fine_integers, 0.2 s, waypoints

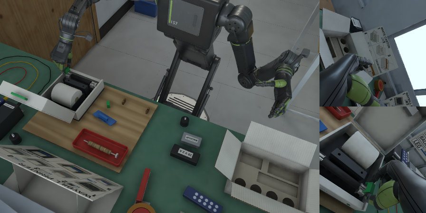R 475 -409 111, -1 -11 -99, 99 12 -3, 11, tips 15 29 124, 16 66 125, 6 45 63, -10 42 56, -22 42 51. L 351 446 311, 83 -55 1, -52 -78 35, 96, tips 15 12 123, 21 -106 124, 4 -106 125, -13 -107 122, -28 -104 102. Base. Camera 1064 369 1004, -55 -26 -79, -49 87 5
47497,-40875,11112,20409,22983,-1426,1095,1529,2920,12390,1607,6555,12490,646,4474,6296,-1033,4205,5577,-2194,4158,5086,35105,44613,31072,18343,-2148,16614,9600,1501,1196,12309,2112,-10564,12424,400,-10617,12530,-1257,-10691,12154,-2816,-10436,10223,0,0,0

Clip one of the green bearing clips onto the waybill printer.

47452,-40709,10720,20383,22958,-1452,0,1701,4511,11928,1796,5022,12014,648,4477,6287,-1056,4229,5561,-2150,4158,5072,35101,44659,31080,18335,-2148,16622,9600,1500,1195,12309,2112,-10563,12425,400,-10616,12531,-1257,-10692,12153,-2816,-10435,10223,0,-7,0
